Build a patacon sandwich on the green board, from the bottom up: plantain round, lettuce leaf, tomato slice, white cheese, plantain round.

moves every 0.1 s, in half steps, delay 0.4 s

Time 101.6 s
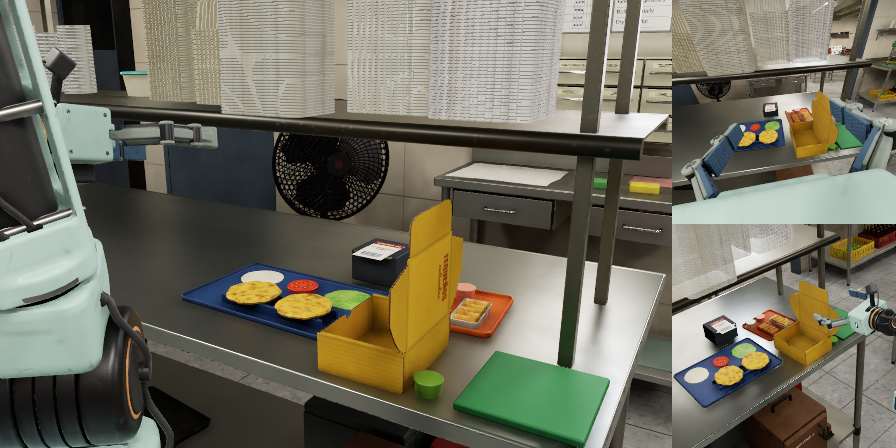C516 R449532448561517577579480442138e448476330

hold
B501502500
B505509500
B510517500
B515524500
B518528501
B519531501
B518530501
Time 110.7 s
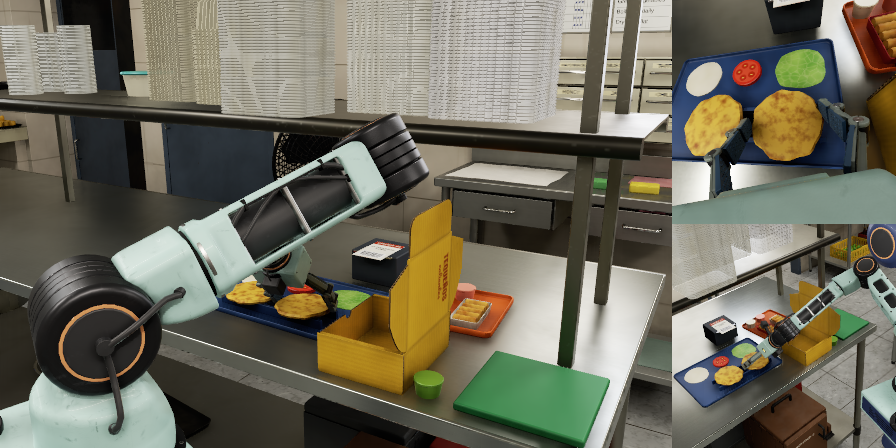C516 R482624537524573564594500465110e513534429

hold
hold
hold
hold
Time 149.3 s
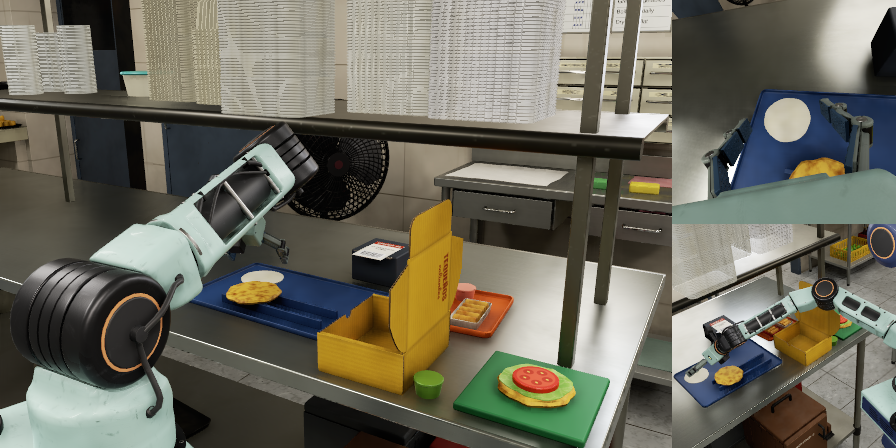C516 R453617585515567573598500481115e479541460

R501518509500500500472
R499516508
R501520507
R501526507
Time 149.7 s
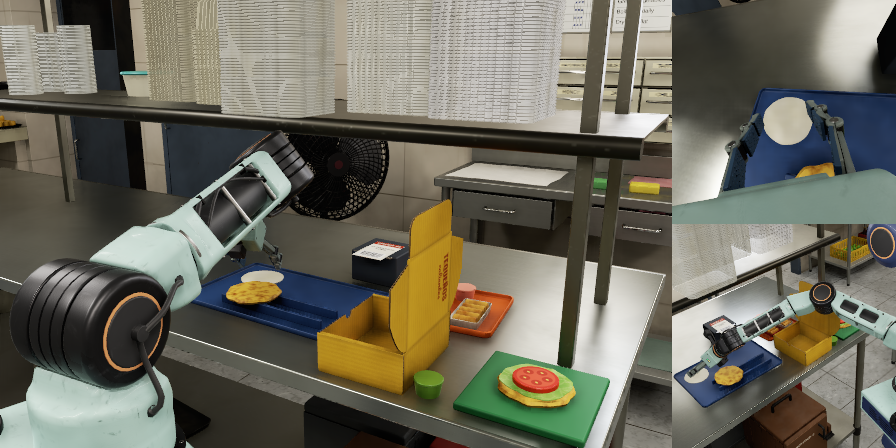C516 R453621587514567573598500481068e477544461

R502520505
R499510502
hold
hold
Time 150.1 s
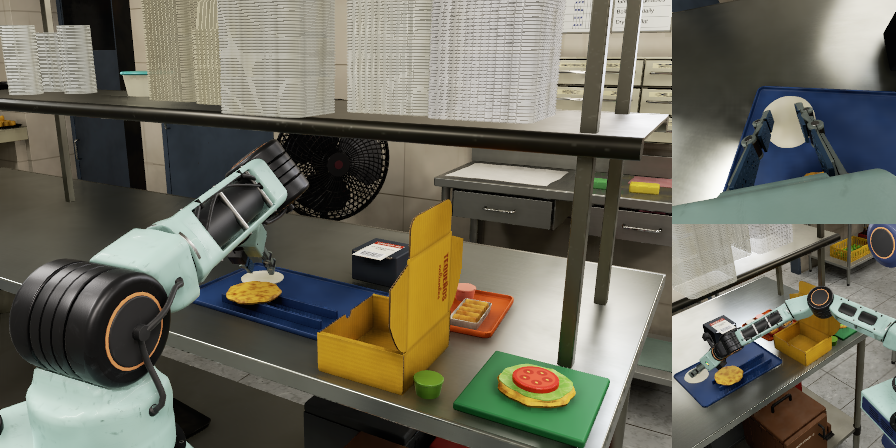C516 R453625589514567573598500481040e475548463

hold
R500508500500500500490
R500508500500500500490
R500508500499500502490
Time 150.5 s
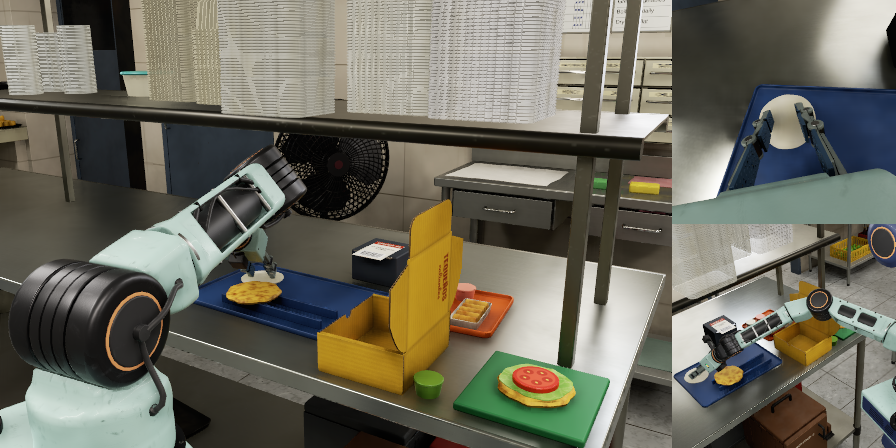C516 R453627590515567573598500481040e474549463

R498508499497500501490
R498508499497500501490
R496508500499500502490
R498506499500500500490
R498506499500498500493
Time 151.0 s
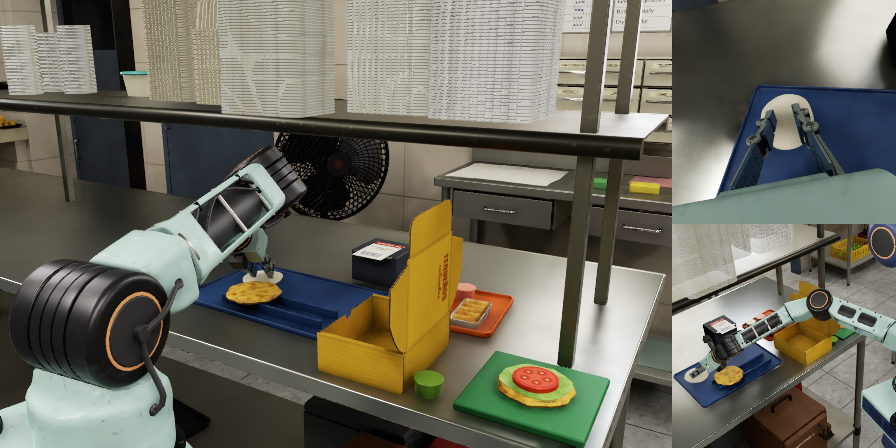C516 R453627590515566574598500481029e474549463

R498506499497498501495
R500506500497500501500
hold
hold
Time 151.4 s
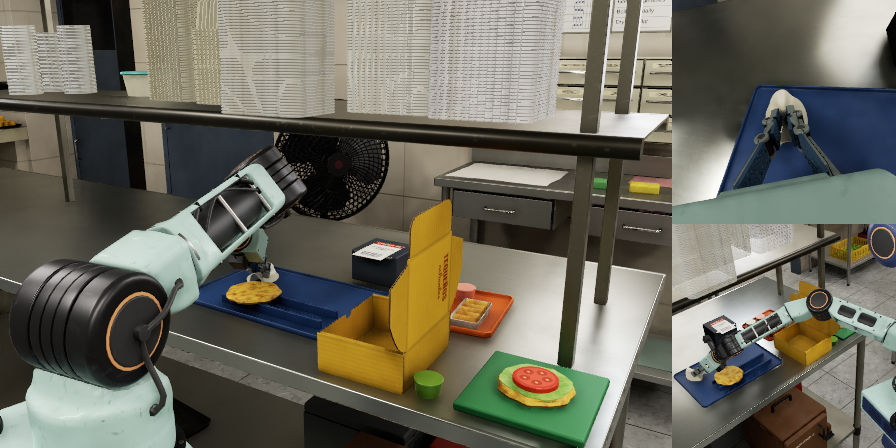C516 R453627590515566573598500480011e474549463

hold
R498506499500500500490
hold
hold
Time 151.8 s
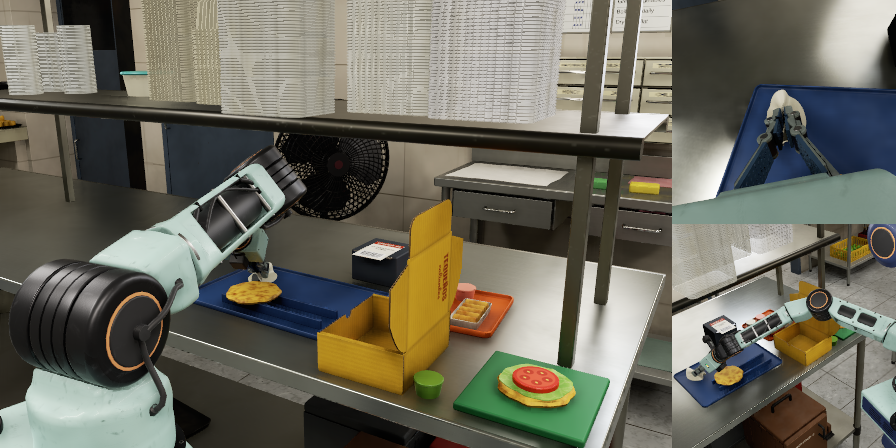C516 R453627590514567573598500481005e474549463

hold
hold
R498476490e512484492
R497444481e522464485
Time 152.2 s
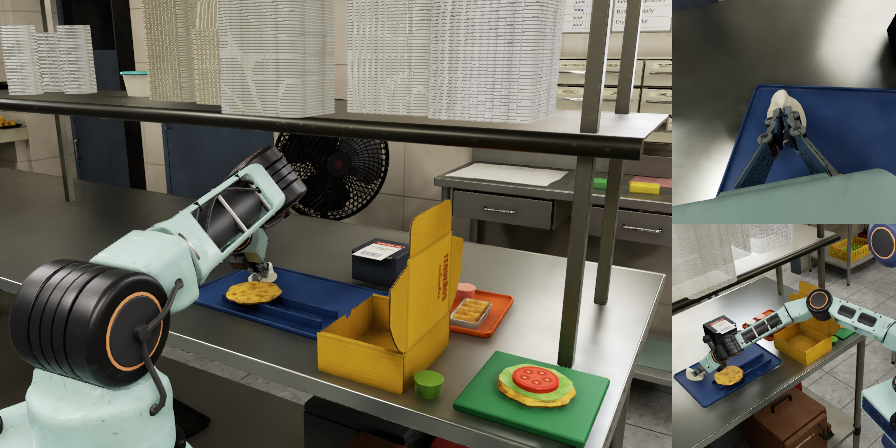C516 R453627590514566573598500481004e474549463

R500418474
R502416470
R510420456
R517428440497502501500e537428455
R529438421498504499500e547428442
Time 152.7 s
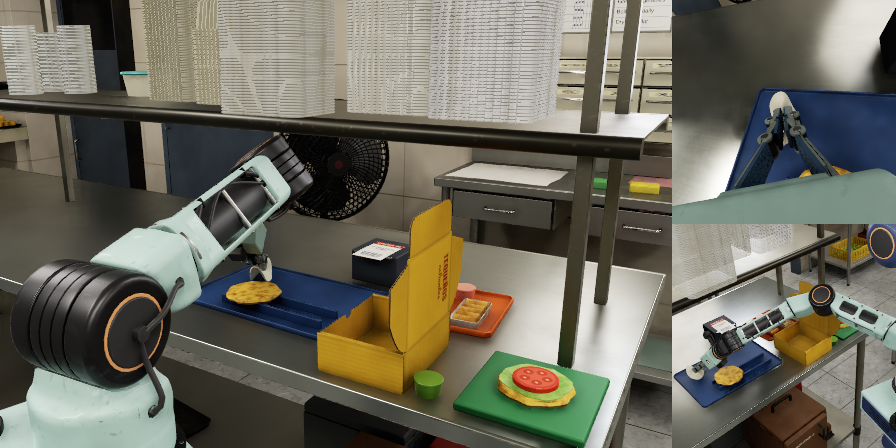C516 R453619587514566573598500481004e477545462

R539450410498506499500e548428434
R542454407e542428427
R541454404497506501500e536428422
R541456404497506501500e528432419
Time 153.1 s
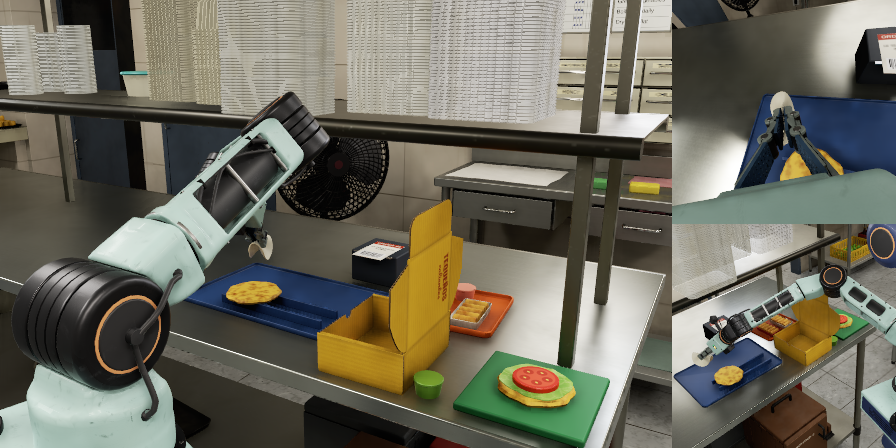C516 R455603576515567573598500480004e483530454

R540456406498506499500e521432415
R541456404498506499500e515434409
R541456404497506501500e506436405
R539456404497506501500e496436398
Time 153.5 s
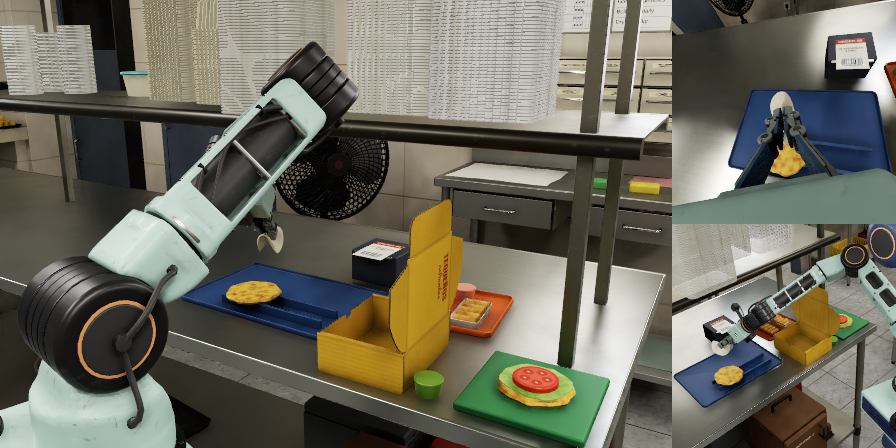C516 R463593556517566573597500477004e492515438

R540454402e485436393
R537456403498506499500e475440391
R537456403497508501500e466446387
R536458402497508501500e464456387
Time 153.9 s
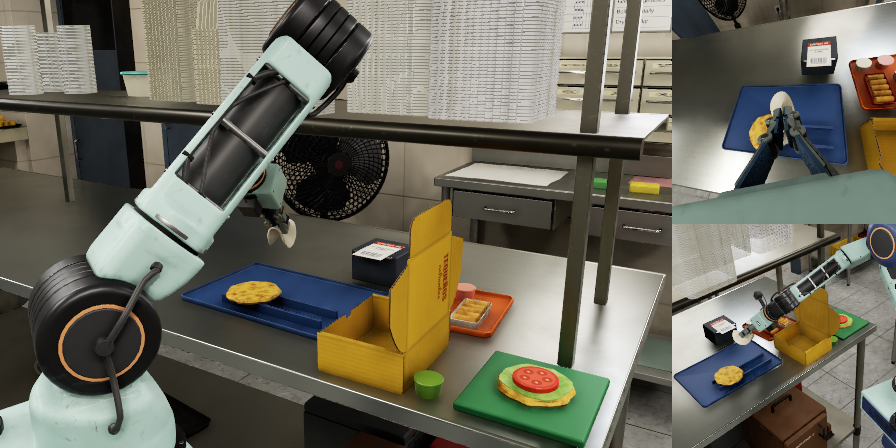C516 R472583536520567572596500473004e496501419

R536460402497506501500e487478383
R536460400497506501500e514504382
R537460403497508501500e528524384
R537460403497508501500e531538383
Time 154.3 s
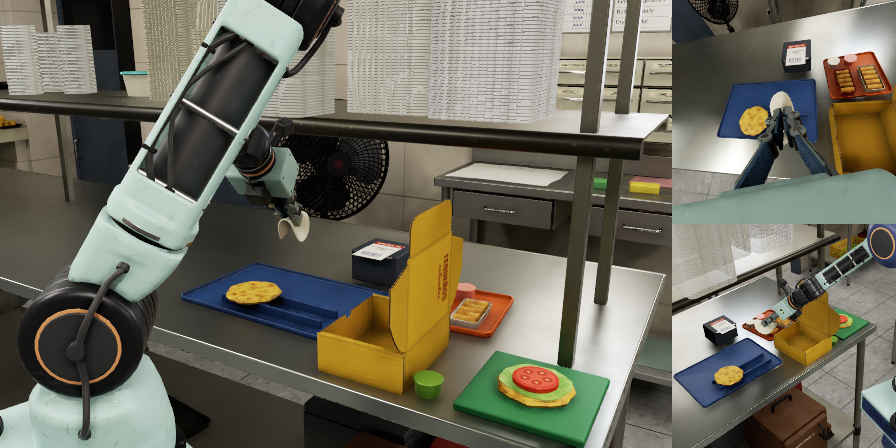C516 R480574514523567570595500469004e491488395

R536460400497508501500e531550383
R541462400496508500500
R544466403496508500500
R546470402497510501500
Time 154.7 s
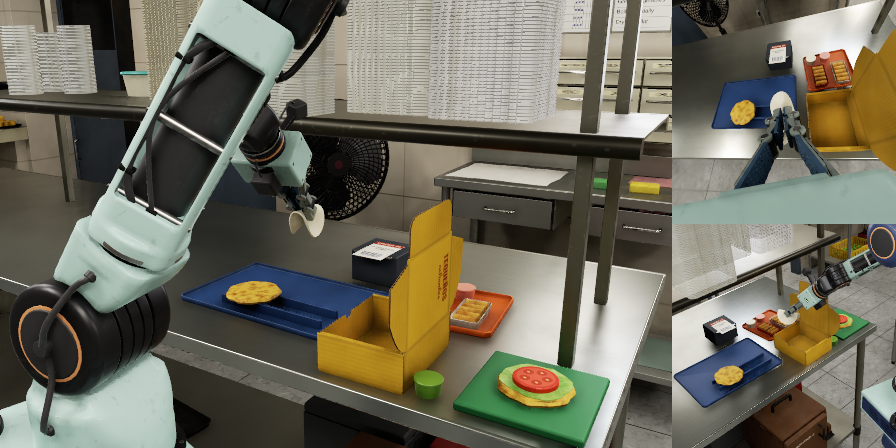C516 R487565493526568568594500465004e492487369

R553472403498512499500
R558478405498514499500
R565486408497516501500
R574496414497518501500e472554427
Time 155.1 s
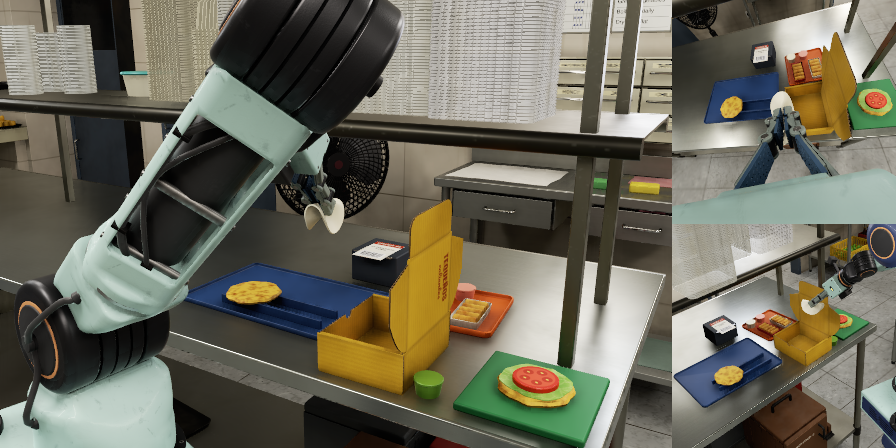C516 R495557472529570566592500460004e498500344

R581508424500520500500e470546439
R590526443500520500500e478538454
R595544462501520498500
R592560487501518498500
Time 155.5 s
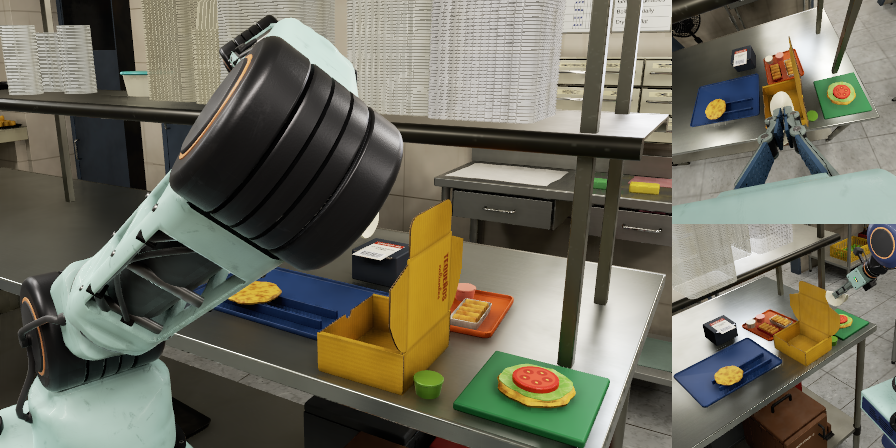C516 R508553451535570562587500451004e496515324

R584568508502518496500
R581574519502516496500
R578576527503514497500e543502536
R574580530503512497500e556516542
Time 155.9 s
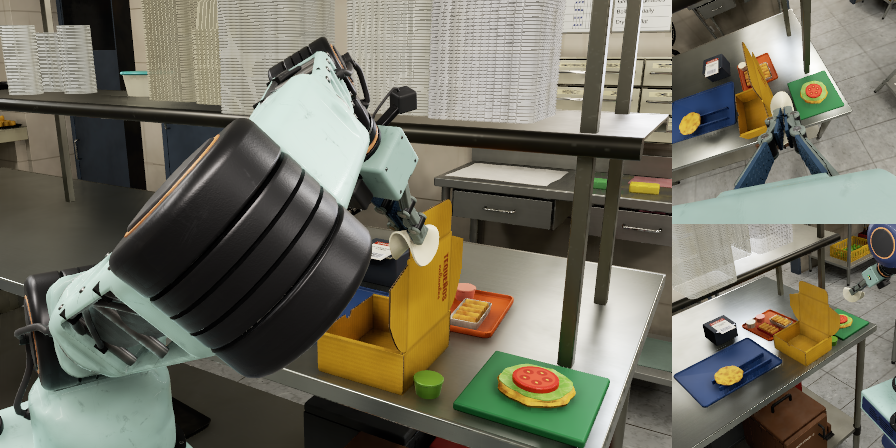C516 R527561440543570557580501440004e492524314

R571582533503512497500e562526548
R568578534501510498500e563536547
R567578536501510498500e564546549
R567580536501510498500e561554550
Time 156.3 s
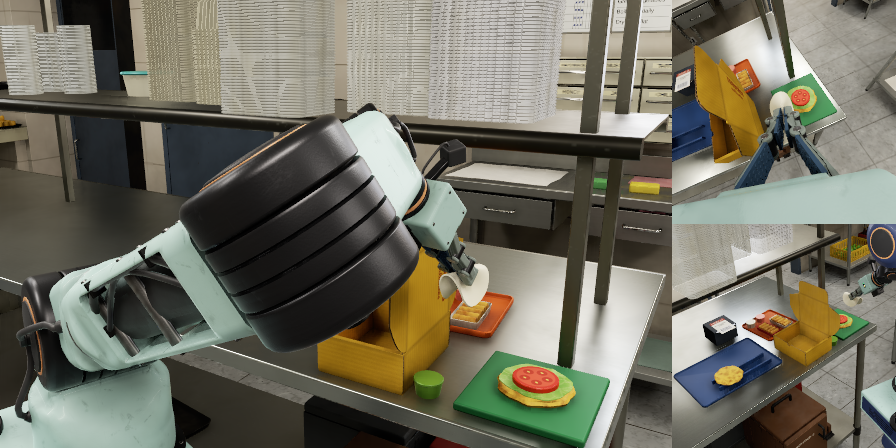C516 R544577445549569553573500432004e498524319

R561578535501508498500e554558547
R547562527501506498500
R533544519
R517522512
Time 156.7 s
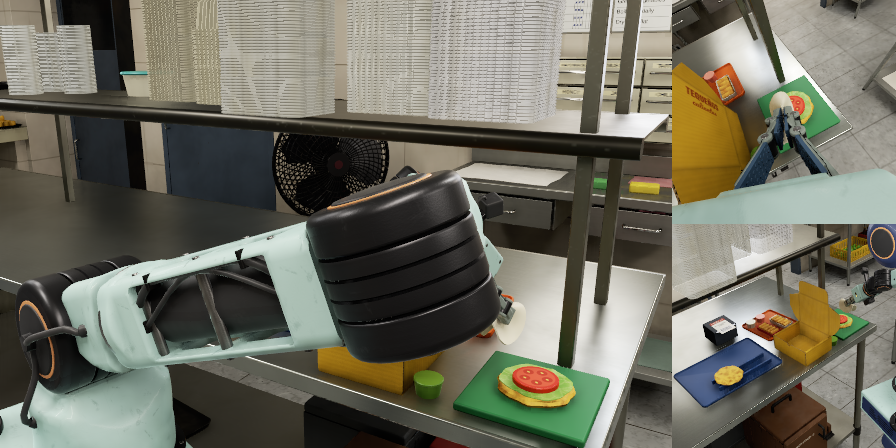C516 R559594452554568550568500427004e512531329

R507508505
hold
hold
hold
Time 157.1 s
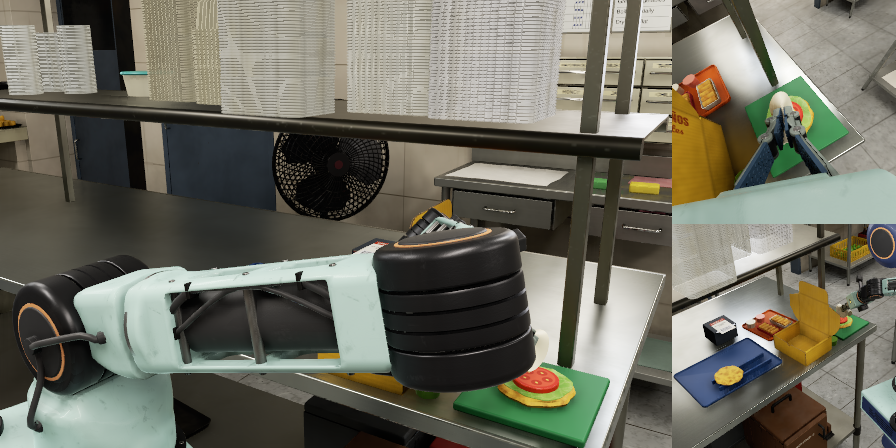C516 R569606457556567548566500424004e521541337

R508516508500502500500
R514530513
R515534515e515532511
R512528512
R511524509
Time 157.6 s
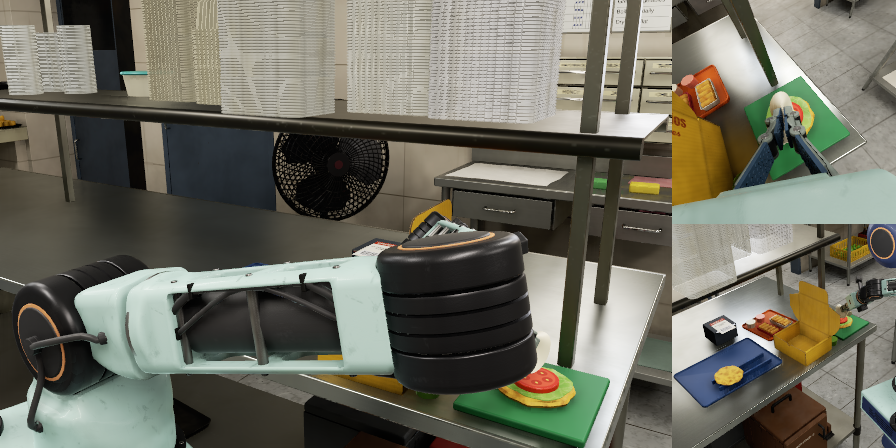C516 R569607457556567548566500424004e521542338

R510522511
R511522509
R511522509
R508516508
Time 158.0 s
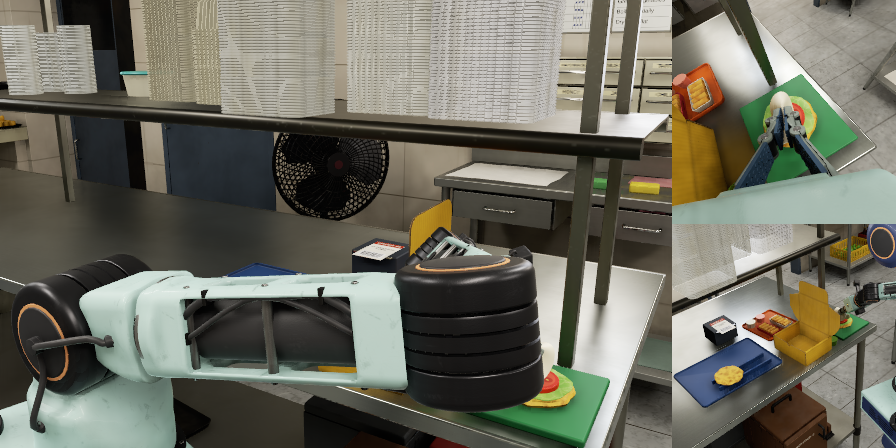C516 R572613459556567548565500424004e524547341

R505508504500500500528
hold
hold
hold
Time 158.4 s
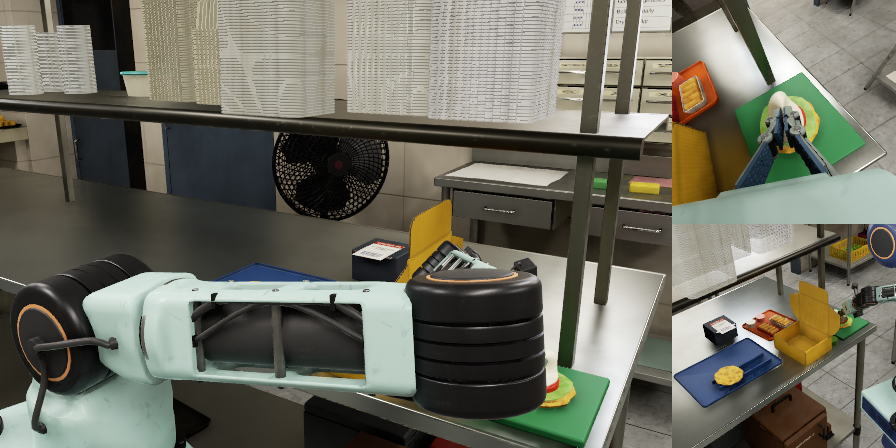C516 R575618462557567548565500424003e526550344

hold
hold
hold
hold
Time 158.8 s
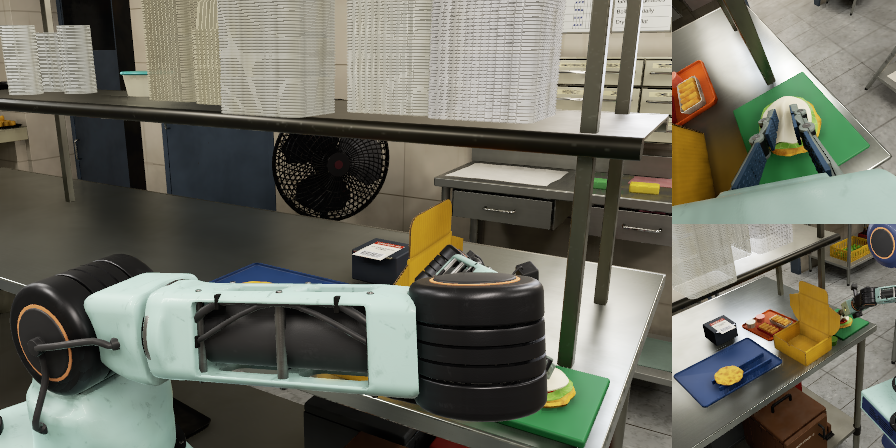C516 R575619462556567548565500424030e526551344

hold
R495470496e494488489
R489440491502500501504
R474424480
R460422476500498500509e470438470
R446420468499498502500e461440459
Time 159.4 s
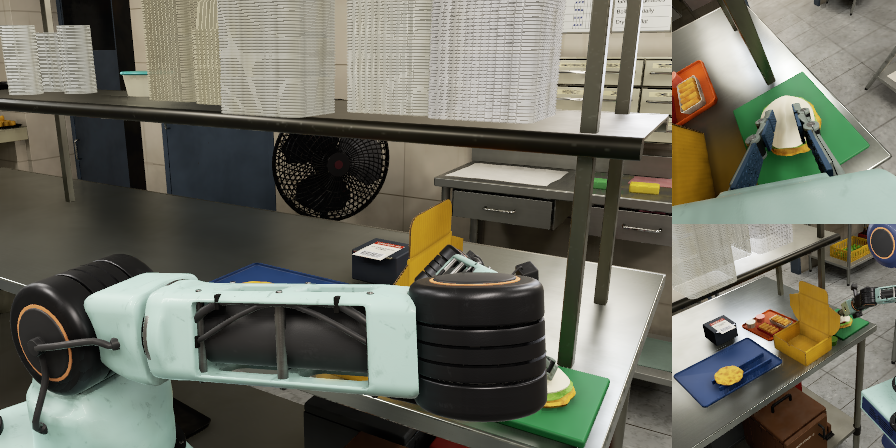C516 R575618462556567548565500424032e526551344

R437422464500498504509e453440452
R433424463500496504500e447442451
R433426464500496504510e444448452
R430426466500496504500e442454453
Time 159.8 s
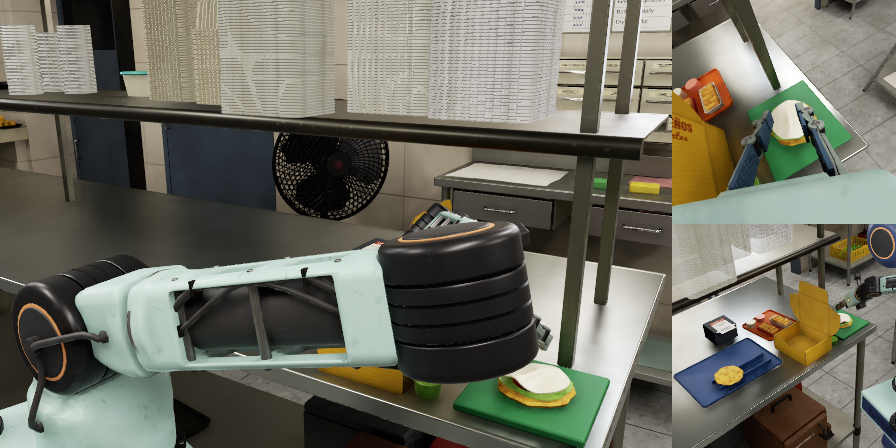C516 R568602458556567549566500425043e522541339

R427426467501494503511e439462454
R426428470499488502500e441474455
R424430474497484503512e448488458
R418432482497482503500
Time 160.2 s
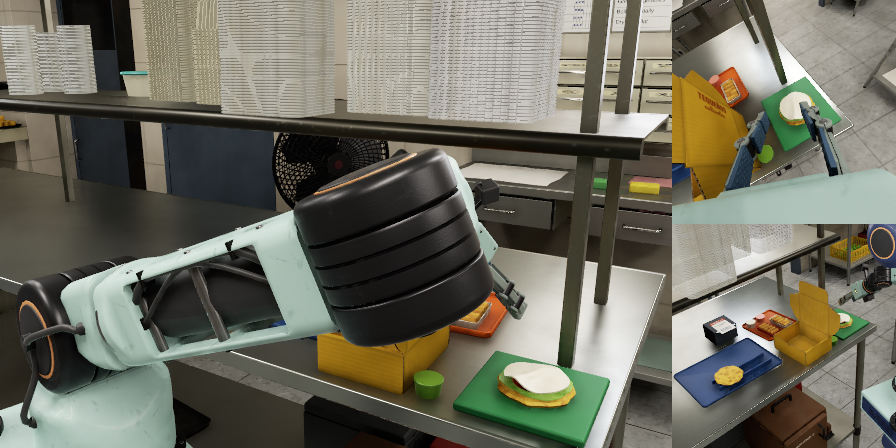C516 R554585450553568551567503426059e510528329

R412438493497480503514
R407448510495478502500
R405458529495476502514
R410476548496474500500
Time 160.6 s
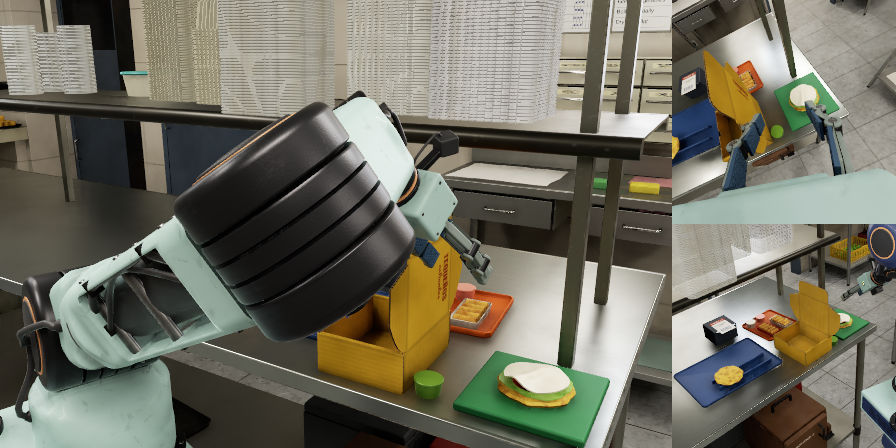C516 R537570444548569554573503432076e498522319

R412490562494474499512
R419506572494476499500
R426518581496476500510
R437532586498478499500
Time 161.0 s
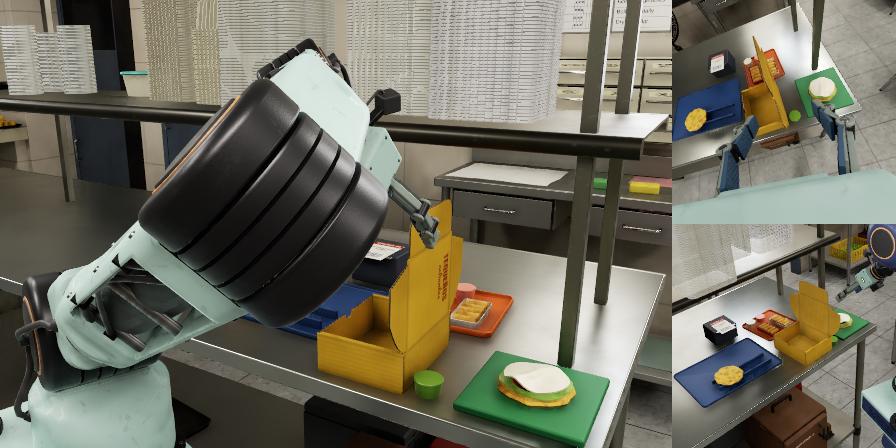C516 R517559447538572559583501445096e494520318

R448542586501480498508
R454550587503482499500
R459554585503484497506
R459558585503484497500
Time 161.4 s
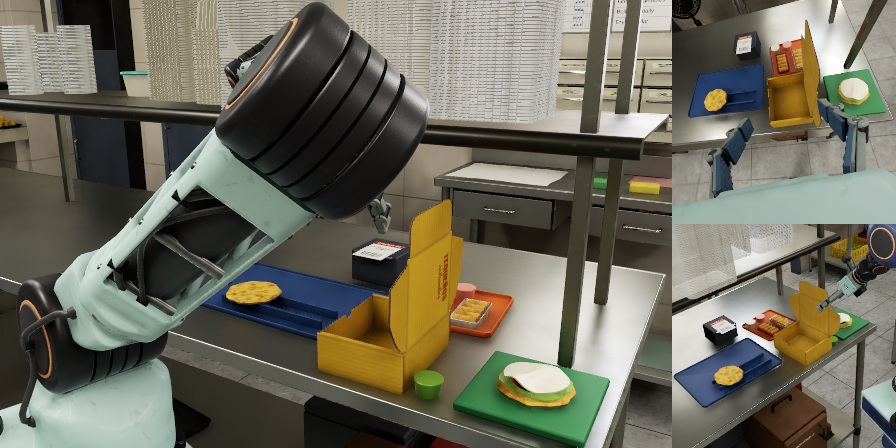C516 R501562463528574561592498460112e501511333

R457558584503486499505
R456556583503488499500
R454556582501488498500e509498621
R452554582e518518621
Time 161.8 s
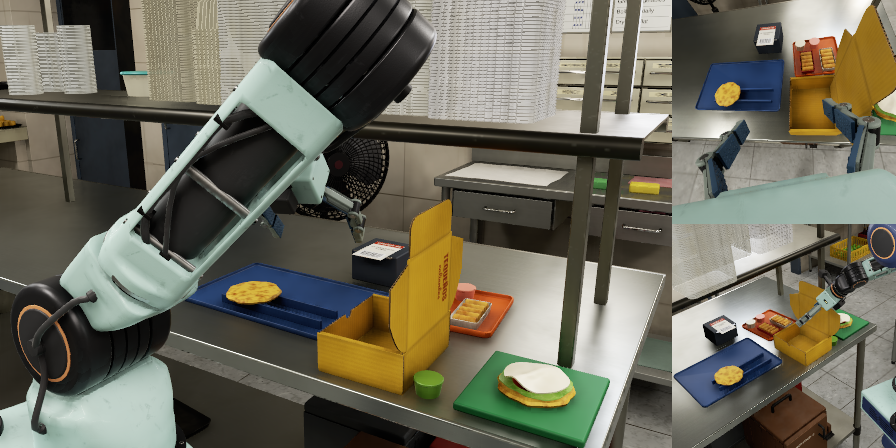C516 R492571480523573564595496470122e504501354

R452556582502496501500e519532623
R450556581503498503500e515542622
R449554578503500503500e511550616
R448554580503500503500e503556615
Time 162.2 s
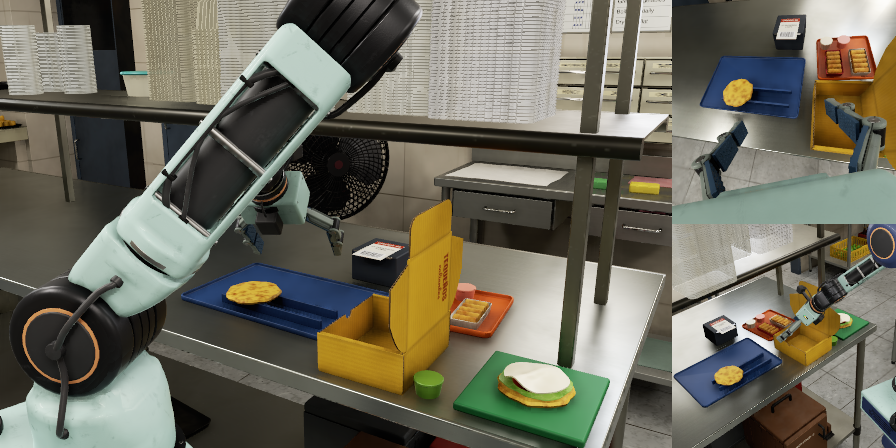C516 R482585500518573566598495480127e504496379

R446554581e494560611
R446554579501500503500e485562605
R446554579501502503500e480564598
R447552577503502503500e475564589
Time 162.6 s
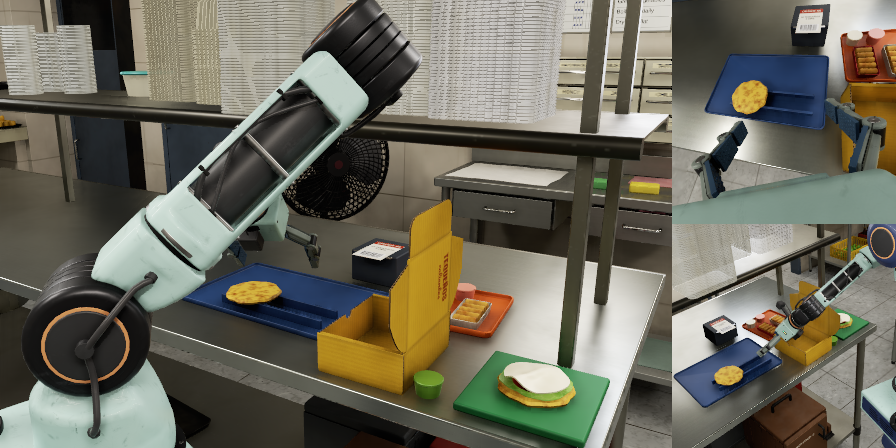C516 R471597517516572567598496481127e507504405

R450550572e470560581
R464540554e476546557
R475528537
R488514519
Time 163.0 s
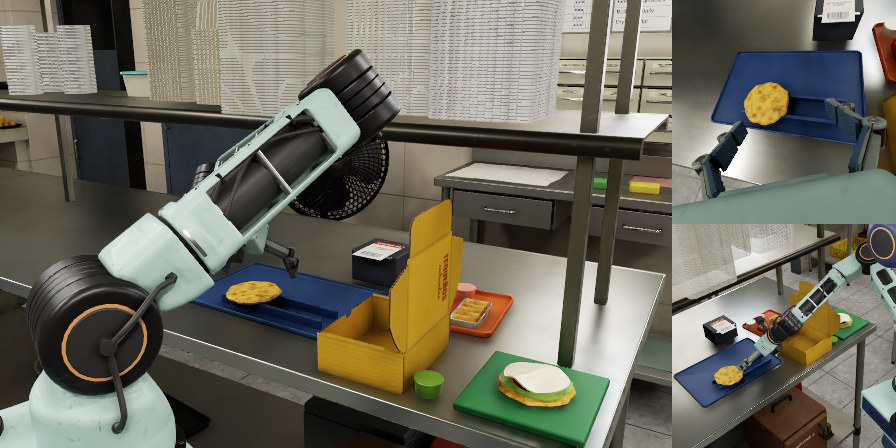C516 R459608534515572568598498480127e504517428

hold
hold
hold
R503514519499500502505
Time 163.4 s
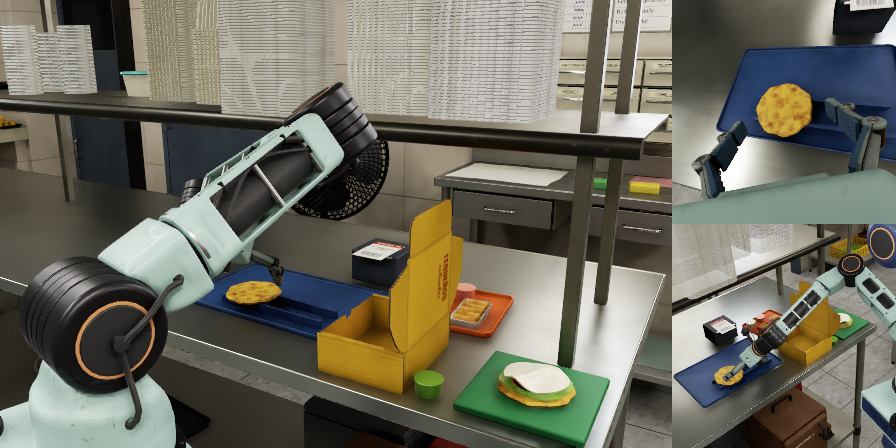C516 R452615545515572568598499480127e498526441

R507526535499500502507
R507530540
R504526530
R503522523
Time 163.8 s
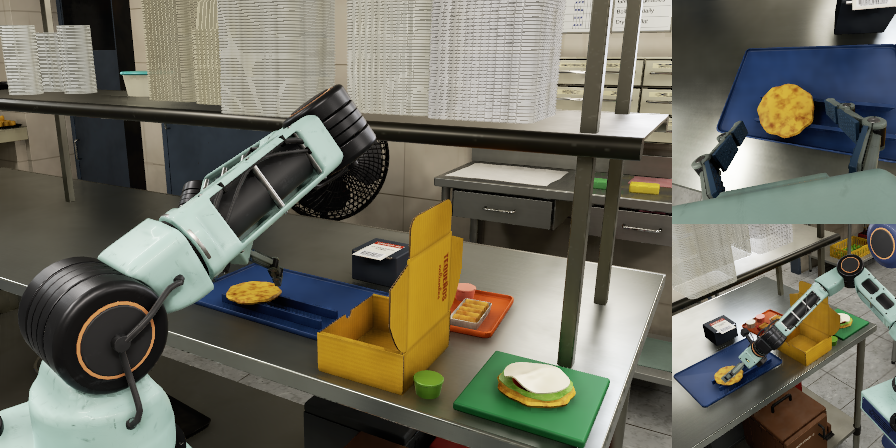C516 R452615546515571568598499480127e498527442

R505522519e502526512
R502514510
R501508503
hold
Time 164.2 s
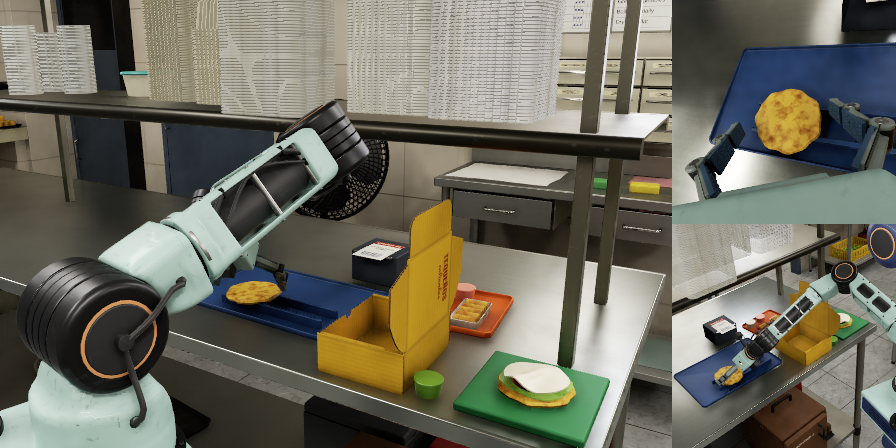C516 R453621553514572568598500480134e496532446

hold
hold
R498498499500500500467
hold
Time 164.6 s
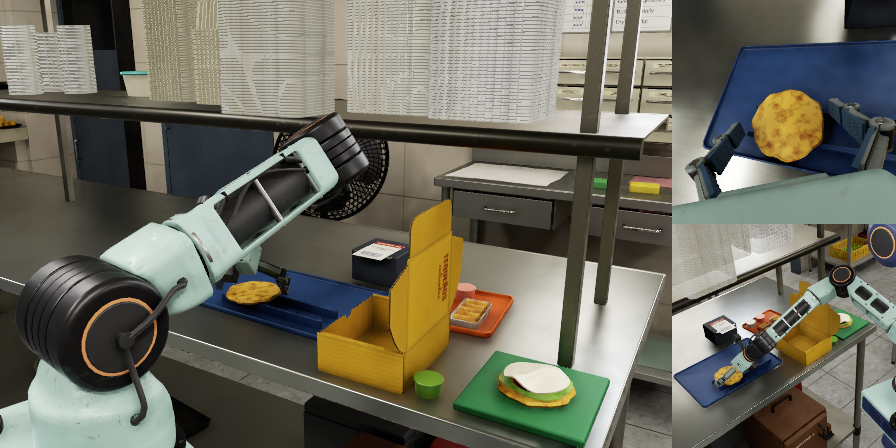C516 R454624555514572568598500480134e496536448

R500500500
hold
hold
hold
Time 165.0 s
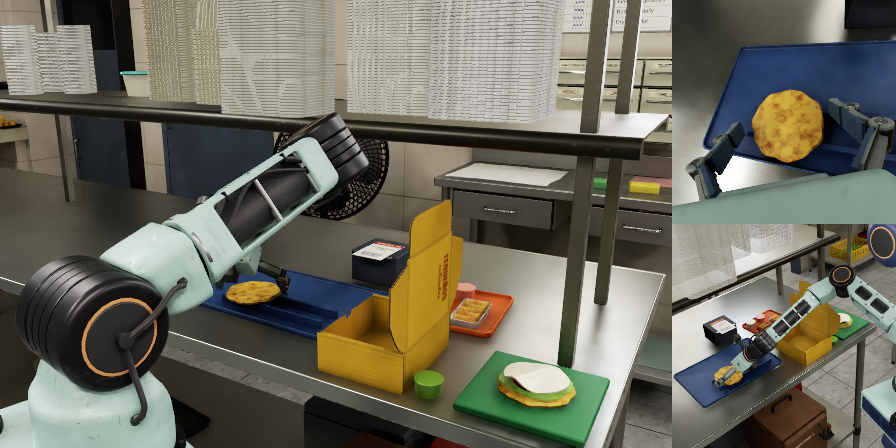C516 R454624555514572568598500480131e496536448

hold
hold
R500474489
R504446476500500500490
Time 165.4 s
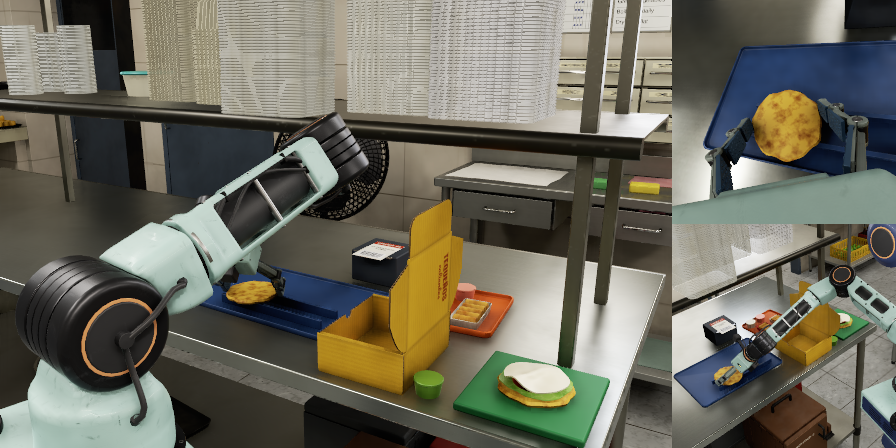C516 R454624555514572568598500480109e496536448

R514428456e519444456
R528432440500502500500e527442442
R539440430500504500500e530438430
R543442420500504500500e529438421
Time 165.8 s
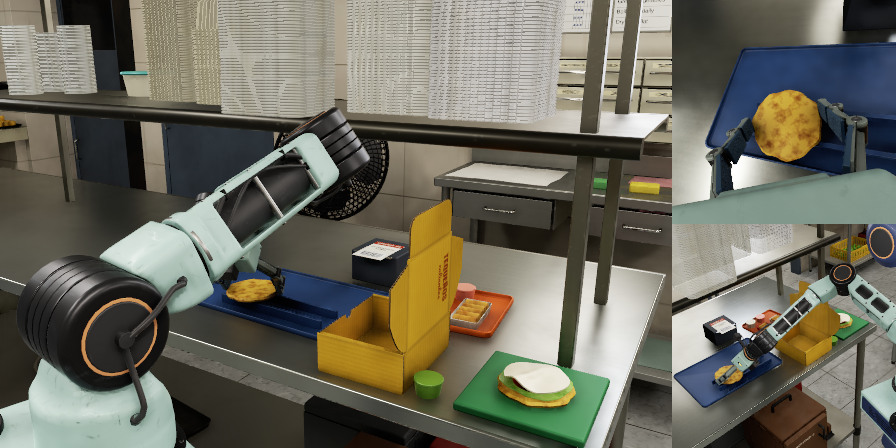C516 R454620554514572568598500480108e496534447

R546444418498504499500e526438415
R548444418498504499500e520438408
R545446419498504499500e511440403
R544446417498506499500e505444398
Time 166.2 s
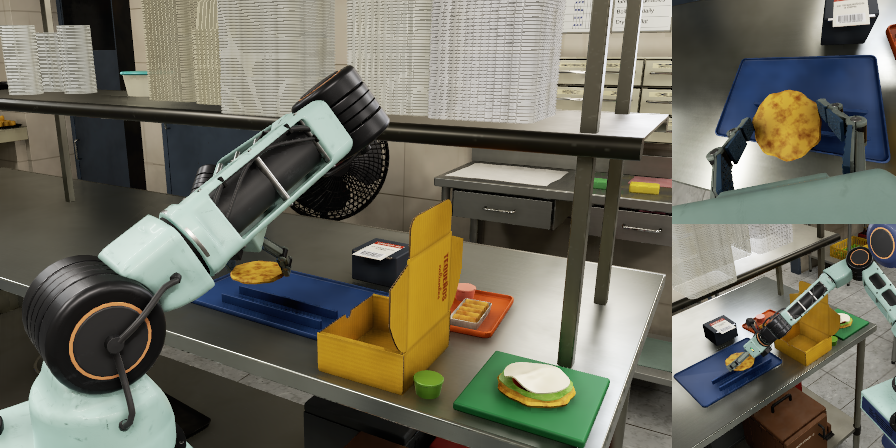C516 R460606540515571569598500478107e502521435

R545444415e498446393
R545444415500504500500e495450385
R544446417500506500500e488458386
R543448416498506499500e485468383
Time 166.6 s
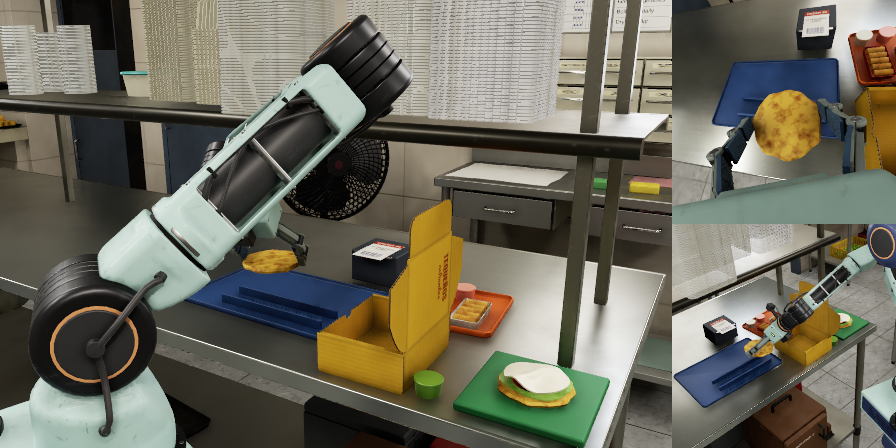C516 R470594522517571568597500476107e506508415

R539446414497506501500e489484380
R539446414497508501500e496502383
R541446411496508500500e500518383
R539448410496508500500e503530386
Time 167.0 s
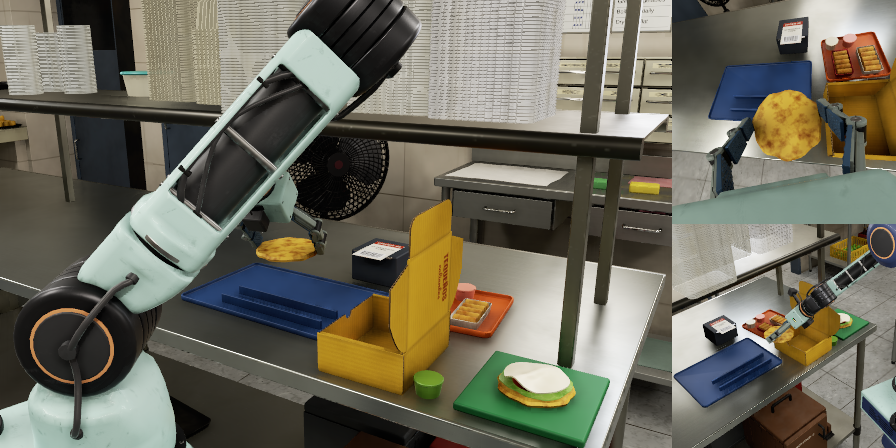C516 R479583503520571567596500472107e505498390

R536448411497510501500e503540390
R539450410497510501500
R543454410495510502500
R549460410495510502500
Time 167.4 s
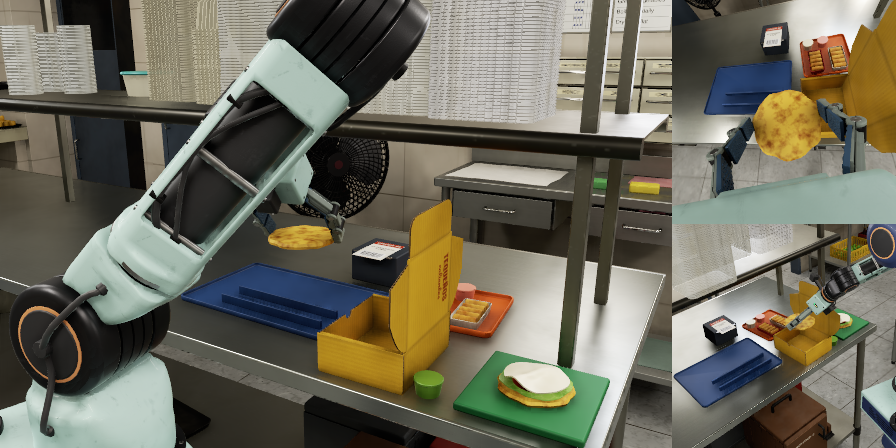C516 R487571484523573564594499467107e504497364

R557466413497514501500
R563474414500516500500
R574486419503518499500
R584500425503520499500
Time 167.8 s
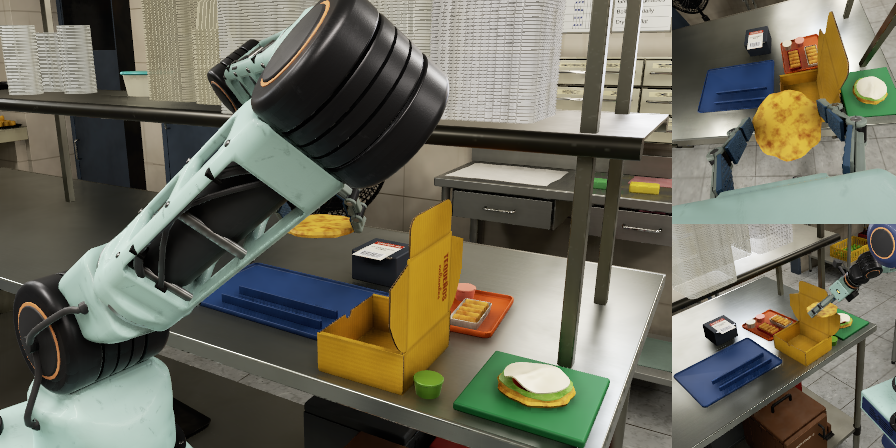C516 R495561465526575561592500461107e504508341

R591516439501522498500
R592528457501522498500
R596542478502520496500
R596552494503520497500
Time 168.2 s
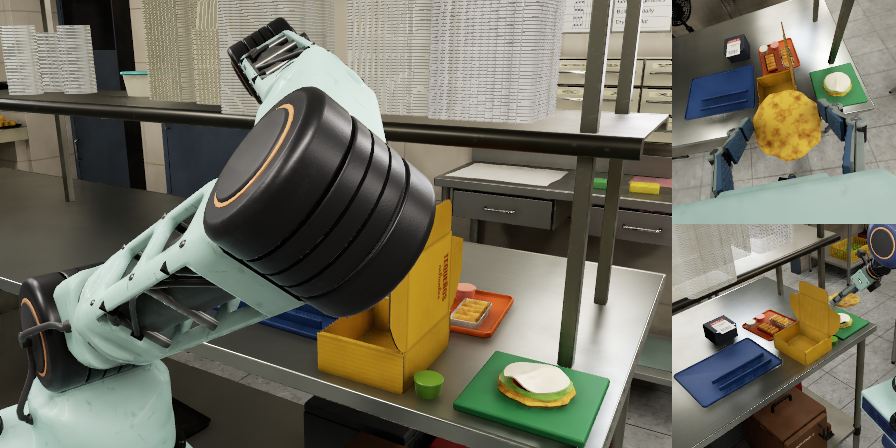C516 R509557447533574558587500451107e501521323

R590560515503518499500
R582566527501514498500
R578570536501512498500
R574570536501512498500
